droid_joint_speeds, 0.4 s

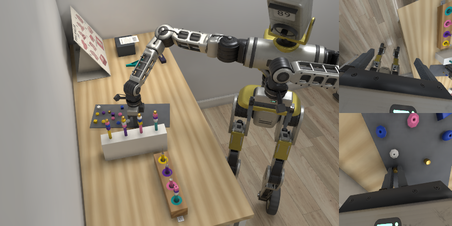R joints 89 104 -118 89 91 -61 -117, 233 -603 18, 1 0 -100, -98 -20 0, 12. L joints 115 7 -89 82 -65 97 -103, 402 -33 340, 0 0 -100, 0 -100 0, 110. Torso joints 471. Base. Camera 1224 -125 1113, -69 -21 -69, -28 96 -2

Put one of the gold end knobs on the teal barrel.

[0.02, 0.12, 0.27, 0.11, -0.05, -0.30, -0.04, 0.92, 0.00, 0.00, 0.00, 0.00, 0.00, 0.00, 0.00, 0.00, 0.000, 0.000, 0.000, 0.000]
